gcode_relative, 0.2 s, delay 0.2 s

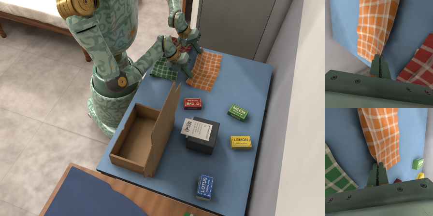R 458 -56 28, 63 0 -78, 78 0 63, 2. L 456 119 27, 63 -1 -78, -78 1 -63, 2. Base. Camera 638 -946 1063, -19 53 -83, 94 34 0

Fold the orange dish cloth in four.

T1 G91 G1 X0.0 Y0.0 Z0.0 A0.0 B0.0 C0.0 S18.3
T2 G91 G1 X0.3 Y0.1 Z-0.3 A0.0 B0.0 C0.0 S18.2
